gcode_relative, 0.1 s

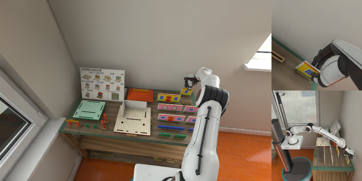R 876 -243 864, -1 -7 -100, 100 0 -1, 19, tips 21 45 176, 34 85 178, 9 85 178, -14 57 93, -31 55 84. Base. Camera 25 164 1615, 71 8 -70, 11 -99 0

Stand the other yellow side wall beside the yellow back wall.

G91 G1 X0.0 Y-0.6 Z-0.2 A0.1 B-0.2 C0.0 S10.5
M100 (thumb) 0.1 2.7 0.0
M100 (index) 0.0 -2.8 0.0
M100 (middle) 0.0 -1.8 0.0
